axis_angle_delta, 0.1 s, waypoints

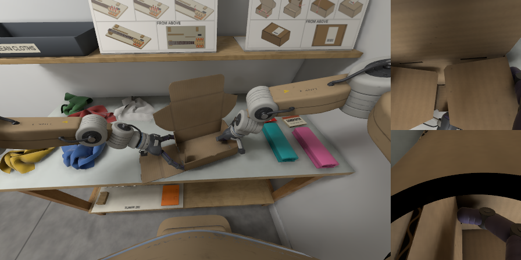R 473 -170 806, 40 5 -91, -14 99 0, 5, tips 0 -13 129, 0 9 128. L 411 49 827, 14 -75 -65, 98 18 0, 126, tips 0 66 147, 0 -83 140. Base. Head -3 49. Camera 105 -3 1308, 66 -3 -75, -5 -100 0

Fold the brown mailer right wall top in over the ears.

right position: 0.0 0.4 -0.1; rotation: 0.80 0.36 -0.48 0.4; gripper: 0.0; thumb: 0.0 0.2 -0.1; index: 0.0 -0.2 -0.1
left position: 0.3 -0.3 0.1; rotation: -0.09 -0.22 0.97 0.8; gripper: 11.8; thumb: 0.0 -0.1 0.0; index: 0.0 2.0 0.7
base: 0.0 0.0 0.0
